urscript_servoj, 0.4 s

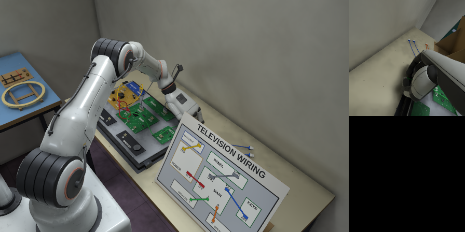R joints -33 65 68 159 -76 -15, 700 234 8, 17 1 -99, 12 -99 1, 5, tips 24 47 155, 25 86 157, 9 61 105, -14 57 94, -30 55 84. Torso joints 585. Base. Camera 9 -507 967, 47 58 -67, 78 -63 0
servoj([-0.5717, 1.1267, 1.1903, 2.7833, -1.3327, -0.2537])
rq_move(245)
set_thumb([0.024, 0.047, 0.155])
set_index([0.025, 0.086, 0.157])
set_middle([0.009, 0.061, 0.105])
set_ring([-0.014, 0.057, 0.094])
set_little([-0.030, 0.055, 0.084])
set_torso([0.585])
set_base([0.000, 0.000, 0.0000])

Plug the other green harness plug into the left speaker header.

servoj([-0.5709, 1.1255, 1.1935, 2.7887, -1.3249, -0.2716])
set_index([0.025, 0.087, 0.156])
set_middle([0.009, 0.062, 0.106])
